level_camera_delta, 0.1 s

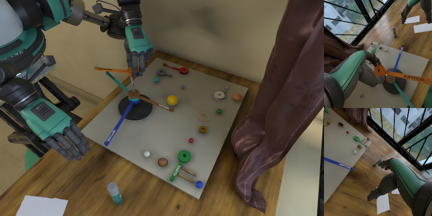R -248 470 317, 0 100 1, 86 0 -50, 96, tips 15 -12 123, 21 106 124, 4 106 125, -13 107 122, -28 104 102. L -98 435 578, -15 99 -8, -47 0 88, 36, tips 15 -20 124, 24 -70 125, 6 -72 125, -10 -42 56, -22 -42 51. Base. Camera 641, 0 74 68, 100 0 0

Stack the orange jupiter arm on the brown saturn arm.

R500500500 L490508505500500500485t502478495i499513497m499509497r500500500l501501500 B500500500
